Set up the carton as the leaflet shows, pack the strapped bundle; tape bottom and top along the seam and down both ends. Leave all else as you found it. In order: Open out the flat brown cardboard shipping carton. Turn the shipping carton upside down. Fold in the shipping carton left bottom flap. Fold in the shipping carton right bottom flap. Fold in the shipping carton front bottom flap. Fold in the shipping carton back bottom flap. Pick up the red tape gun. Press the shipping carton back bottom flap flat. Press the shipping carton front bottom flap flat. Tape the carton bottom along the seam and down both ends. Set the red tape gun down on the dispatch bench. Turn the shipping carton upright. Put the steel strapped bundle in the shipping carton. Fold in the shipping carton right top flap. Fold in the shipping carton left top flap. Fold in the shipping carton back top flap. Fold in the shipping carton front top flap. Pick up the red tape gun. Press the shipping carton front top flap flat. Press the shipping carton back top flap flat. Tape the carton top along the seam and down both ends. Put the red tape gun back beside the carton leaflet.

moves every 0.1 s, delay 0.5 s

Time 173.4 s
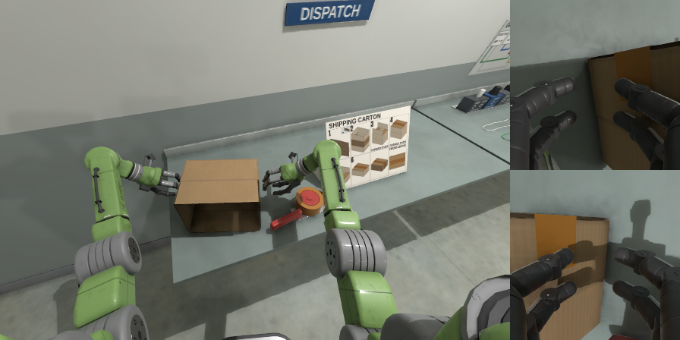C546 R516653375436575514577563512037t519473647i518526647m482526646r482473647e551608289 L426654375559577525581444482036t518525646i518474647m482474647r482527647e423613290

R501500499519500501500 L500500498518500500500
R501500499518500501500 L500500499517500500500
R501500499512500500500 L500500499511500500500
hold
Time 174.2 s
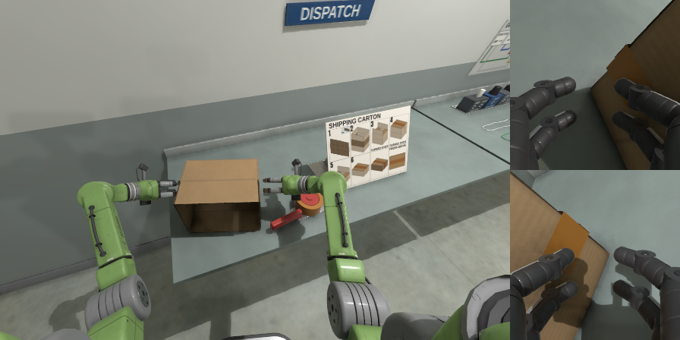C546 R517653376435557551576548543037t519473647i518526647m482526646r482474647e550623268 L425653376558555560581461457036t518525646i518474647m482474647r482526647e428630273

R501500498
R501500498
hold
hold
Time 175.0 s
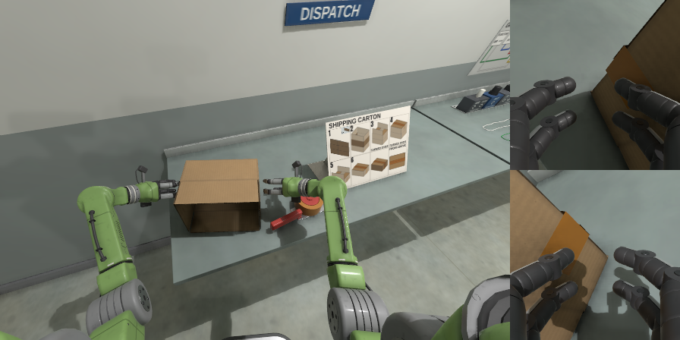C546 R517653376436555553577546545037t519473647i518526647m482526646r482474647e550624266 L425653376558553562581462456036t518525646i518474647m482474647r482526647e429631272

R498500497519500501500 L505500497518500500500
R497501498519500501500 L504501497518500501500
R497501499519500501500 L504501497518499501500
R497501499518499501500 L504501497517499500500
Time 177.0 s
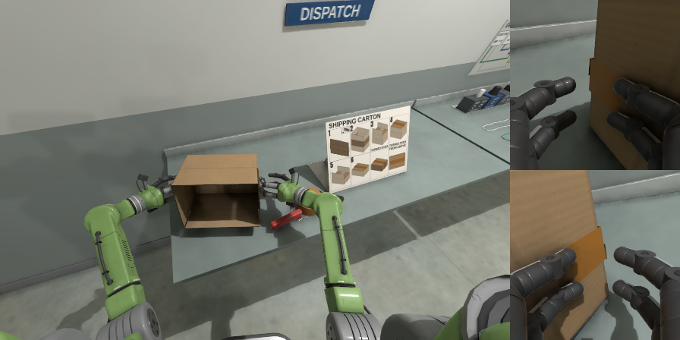C546 R512647376434536566575530559035t519475646i518526647m482526646r482480646e548630257 L430647375558533575582477447035t518524646i518474647m482474647r482521646e435638262

R498503501480502499500r500484502 L504503502481499500500
R498503500479501498500r500484502 L504502502481499500500r500516501
R498502500479501499500r500484502 L505503502481499499500
R497503501480502499500r500484502 L505503503481499500500
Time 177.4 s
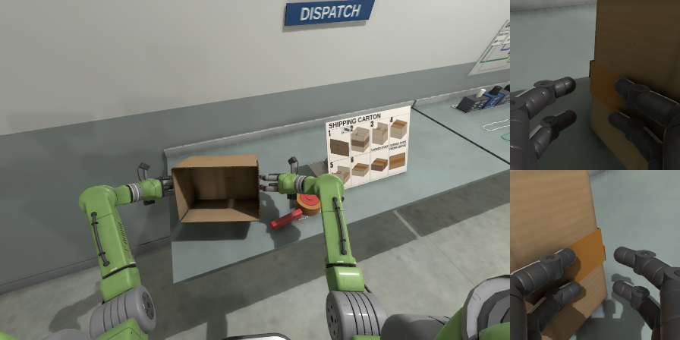C546 R512647376434553553575545548035t519475647i518526647m482526646r482478646e549623265 L430647375558551563581463455035t518525647i518474647m482474647r482522646e431632269

R497507501480502499500 L505506503481499500500r500515501
R497509501480501498500r500484501 L505509502481499500500t500503501
R497511501480501498500t499499501 L505512502481499500500
R496512501480501498500r500484501 L504512502481499501500
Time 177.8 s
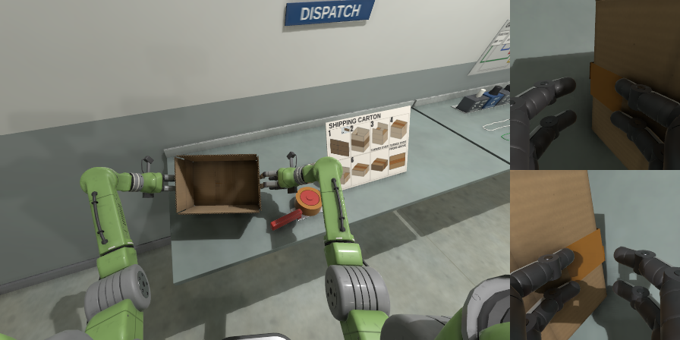C546 R512649376435565539576555535037t519473646i518526647m482526646r482476646e549616275 L430648375559564550581453465036t518526646i518474647m482474647r482524647e428624277

R496512500479501499500r500484501 L504511502481500501500
R497512500480502498500t500499500 L505511502482500501500
R497512500480502498500t501500500r500484501 L505512502482499501500
R496512500481501498500 L505512501483499501500
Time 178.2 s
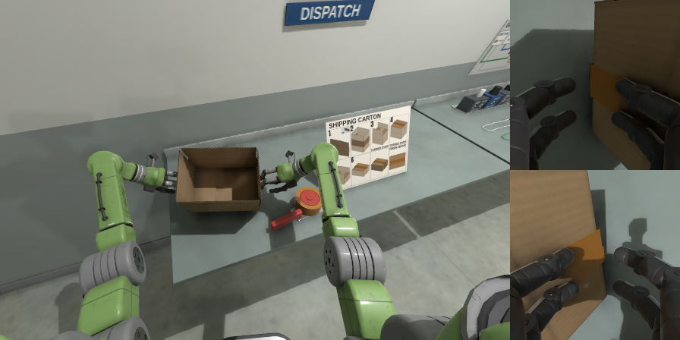C546 R513652376435573519576563518037t519473646i518526647m482526646r482475647e550609287 L430652376559574531580445478036t518526646i518474647m482474647r482525647e426615287

R496510499488501498500t500501500 L505510500489499502500t501503501
R497510498 L505509499
L505506498
R496501496
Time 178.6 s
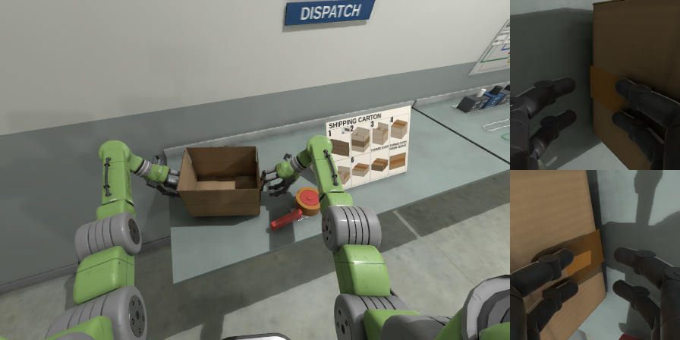C546 R513658376435576494576565497037t518473647i518526647m482526646r482474647e550601301 L430658376560580507580440495036t518526646i518474647m482474647r482526647e423605299

Re495527497 Lr500512501
R495501499 Lr500511501
R497500500 L504502500t500502501
R503496500501500498500e500504499 L498498500r500510501e500502501
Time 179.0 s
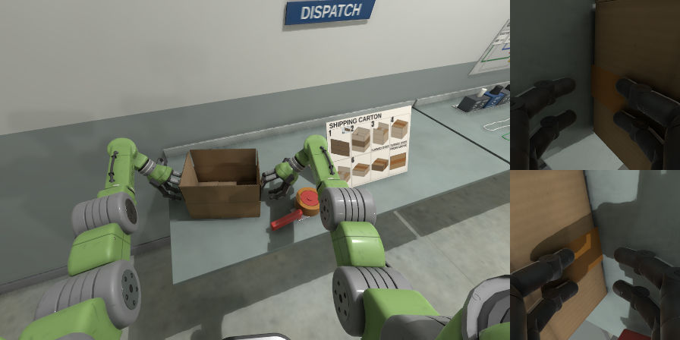C546 R513662376435574484576564488036t518474647i518526647m482526646r482474647e551597311 L430662376560580497580440503037t519527647i518474647m482474647r482528647e421597307

R510488501503500498500r500486501 L490492499501499502500t499501500e497504499
R512470499508500498500e504511484 L487475498506499502500t499499500r500507501e497505489
R512453498513500499500r500502500e504514476 L489459496511499501500t500498499r500498500e499504482
R510446495516500500500r500511499 L492450494514500501500t500498499r500491499
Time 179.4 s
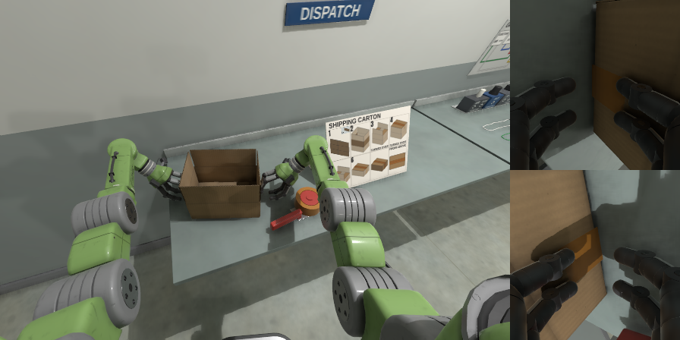C546 R513662377435574484576564488036t518474647i518526647m482526646r482474647e551598311 L430662377560580497580440503037t519527647i518474647m482474647r482528647e421597308

R509444496517500500500r500512499 L493447495515500501500r500490499
R508445497517500501500r500509499 L494447497515500500500r500493499
R508446499516500501500 L494447498515501500500
R507450496516497500500 L495449496515501501500
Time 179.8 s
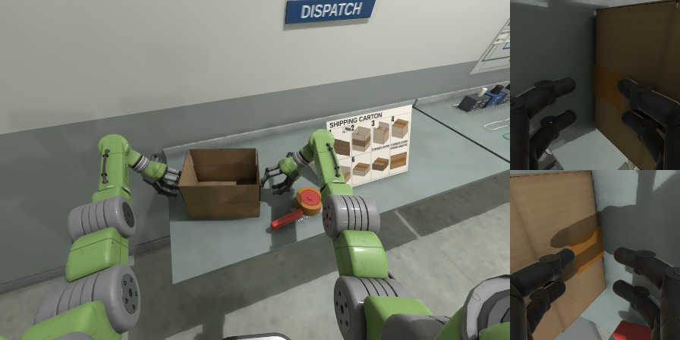C547 R517654377436576490577564493036t518474647i518526647m482526646r482461648e552600306 L426655376559581502581441500038t518528647i518474647m482474647r482537648e420599305

R504454492517494498500 L498451492515502501500
R500463484517489496500e499500488 L504456481516506504500
R496470477517485495500 L511462470518509508500
R495475475517483494500 L516467463518511510500
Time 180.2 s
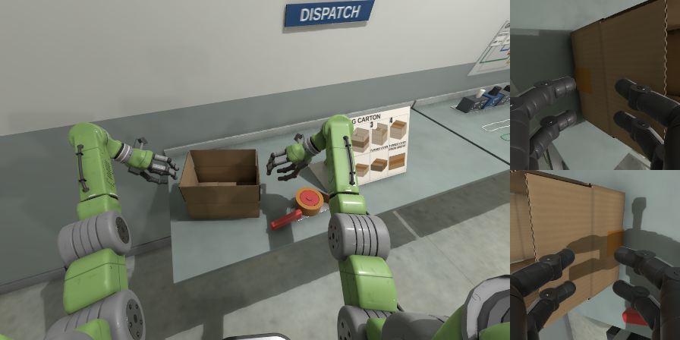C546 R519634377436576508577564508036t518474647i518526647m482526646r482472647e553602297 L423637377558579518581443489036t518526646i518474647m482474647r482528647e420599297

R495476475518482493500 L519468460518512511500
R494478474518481492500 L519470459519513511500
R494478474518481492500 L519471460519513511500
R493477474517481492500e498498494 L519471460518513511500e506521483
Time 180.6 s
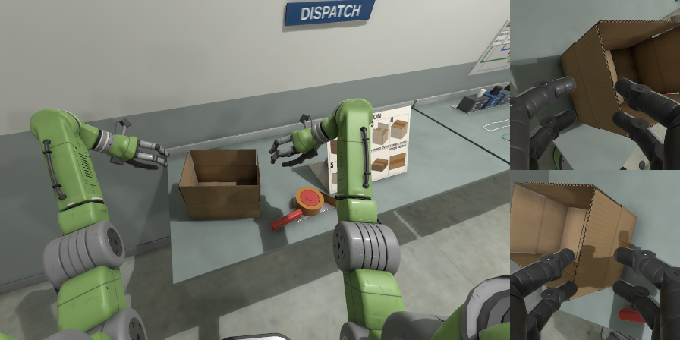C546 R521613373437575522577555533036t518474647i518526647m482526646r482473647e553598290 L423614372556575536583453470036t518526646i518474647m482474647r482527647e421596288

R493477474517482493500 L518473462517512511500e503521489
R493478475518482493500 L511484477510508507500e502510493
R494481477516482493500 L504495492503504502500
R496487486510488495500 L501500499
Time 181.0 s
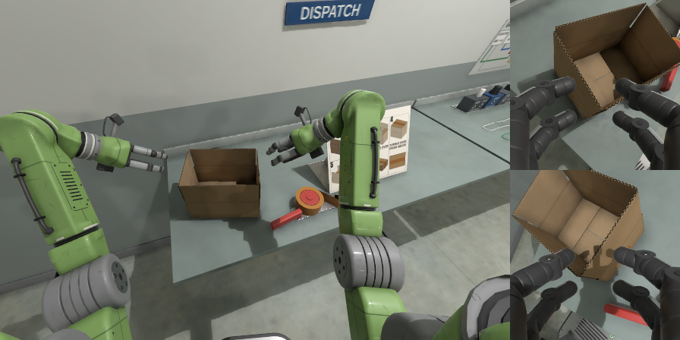C546 R518603363439575526569533564036t518474647i518526647m482526646r482473647e551599284 L429600356551571549582479446036t518526646i518474647m482474647r482527647e428601274

R499496495
hold
hold
hold
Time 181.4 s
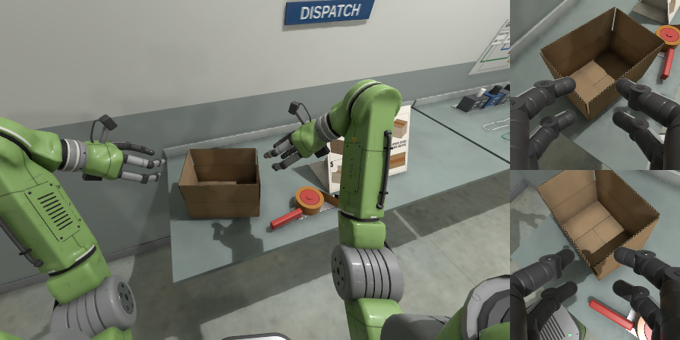C546 R515593353440574531551506586036t518474647i518526647m482526646r482473647e550601280 L435591344549567556575501434036t518526646i518474647m482474647r482527647e431608267

B500498500
B501495501
L501499499 B502492503
B502488504
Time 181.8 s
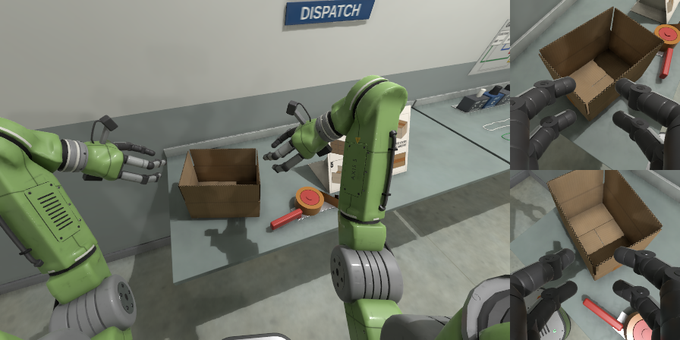C546 R515591351440574531545500589036t518474647i518526647m482526646r482473647e549601280 L435591344549567556575500434036t518526646i518474647m482474647r482527647e431608267

B503484504
B504480505
B504477506
B504474507
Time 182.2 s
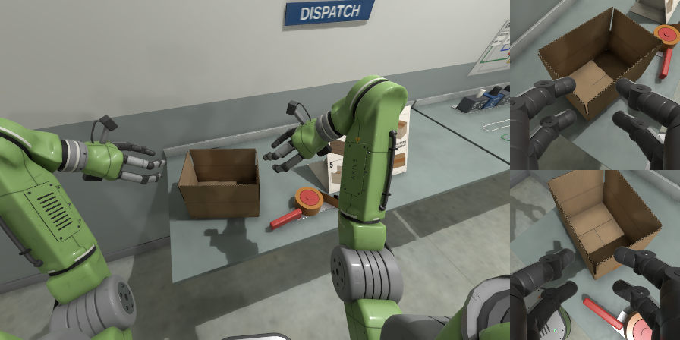C546 R515591351441574530545500589036t518474647i518526647m482526646r482473647e550601280 L435591344549567556575500433036t518526646i518474647m482474647r482527647e431608267

B505471508
B507467509
B507464510
B508461511
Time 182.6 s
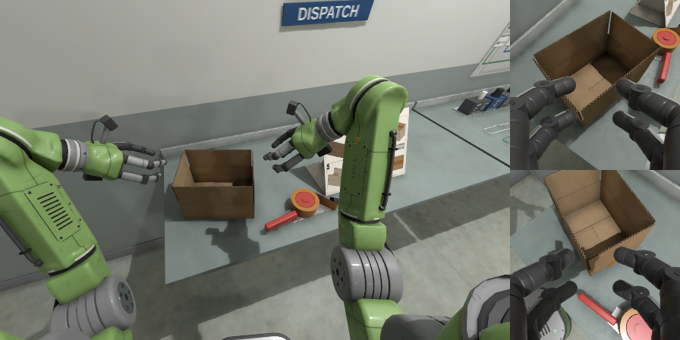C546 R515591351440574530545500589036t518474647i518526647m482526646r482473647e549601279 L435591344549567556575500433036t518526646i518474647m482474647r482527647e430608267

B508458511
B509455512
B509452513
B510449514
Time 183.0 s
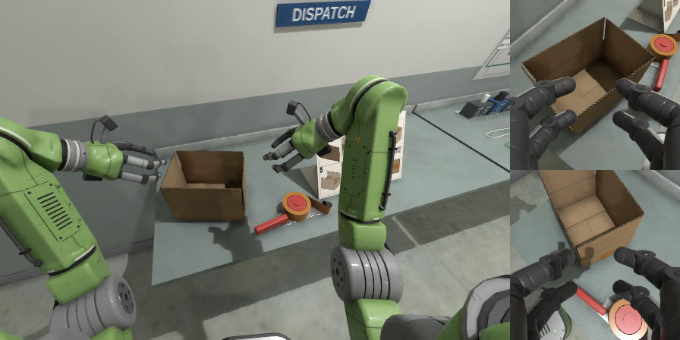C546 R515591351441574530545500589036t518474647i518526647m482526646r482473647e548601279 L435591344549567556575500433036t518526646i518474647m482474647r482527647e430608267

B510447514
B511445515
B511443516
B512440517
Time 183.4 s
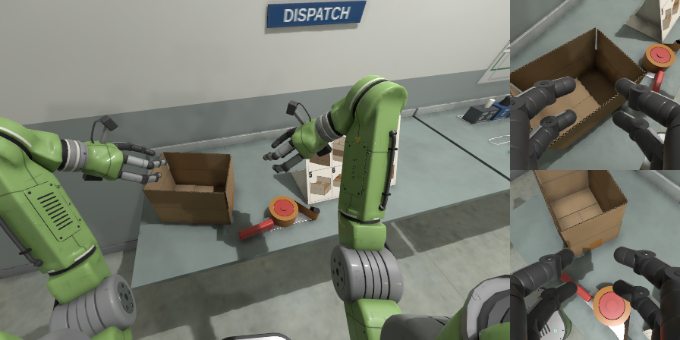C546 R515591351440574530545500589036t518474647i518526647m482526646r482473647e547601279 L435591344549567556575500433036t518526646i518474647m482474647r482527647e429608267

B512438517
B512436517
B513434518
B513433519
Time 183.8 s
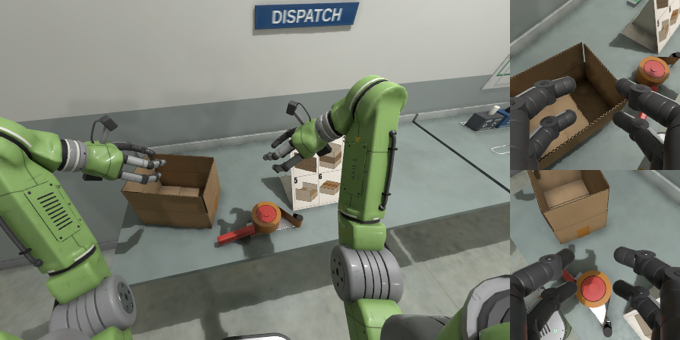C546 R515591351440574530545500589036t518474647i518526647m482526646r482473647e547601279 L435591344549567556575500433036t518526646i518474647m482474647r482527647e428608267

B514431519
B514430519
B514429519
B514429519
